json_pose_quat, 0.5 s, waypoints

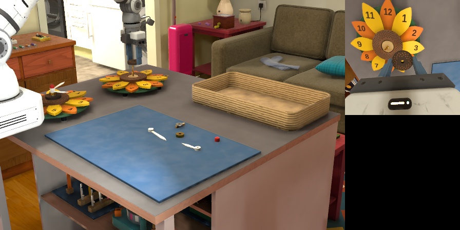R 682 42 135, 0 -1 -100, -11 -99 1, 53. Base. Camera -577 -1378 625, 67 65 -36, 69 -73 -2
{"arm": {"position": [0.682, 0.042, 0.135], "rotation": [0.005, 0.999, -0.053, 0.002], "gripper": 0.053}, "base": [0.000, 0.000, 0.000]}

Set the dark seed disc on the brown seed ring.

{"arm": {"position": [0.713, 0.092, 0.121], "rotation": [0.003, 0.998, 0.062, 0.001], "gripper": 0.044}}
